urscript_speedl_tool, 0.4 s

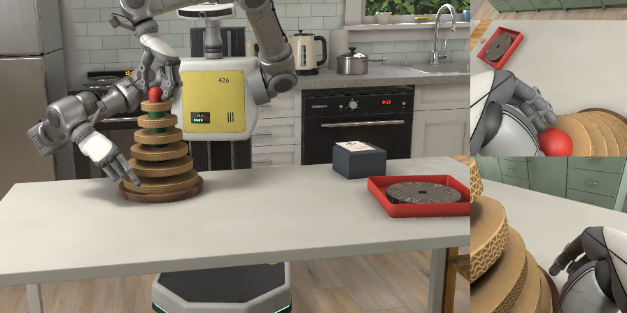R -280 399 1340, 50 82 28, 46 3 -89, 51, tips 11 5 134, 16 97 135, 7 47 80, -11 43 71. L -209 189 1402, -20 97 10, -88 -23 41, 45, tips 14 -20 134, 26 -81 135, 7 -81 135, -11 -43 71. Base. Camera 1240, -1 25 97, 100 2 0

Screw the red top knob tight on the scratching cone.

speedl(in_tool([0.000, 0.000, 0.000, 0.00, 0.00, 0.00]), a=5) # right
rq_move(130) # right
set_thumb([0.000, -0.003, -0.002]) # right
set_index([0.000, 0.000, 0.000]) # right
set_middle([0.000, 0.000, 0.000]) # right
set_ring([0.000, 0.000, 0.000]) # right
speedl(in_tool([0.000, -0.001, 0.000, 0.00, 0.00, 0.00]), a=5) # left
rq_move(162) # left
set_thumb([0.002, -0.014, 0.000]) # left
set_index([0.000, 0.013, 0.000]) # left
set_middle([0.000, 0.013, 0.000]) # left
set_ring([0.000, 0.000, 0.000]) # left
set_base([0.000, 0.000, 0.000])
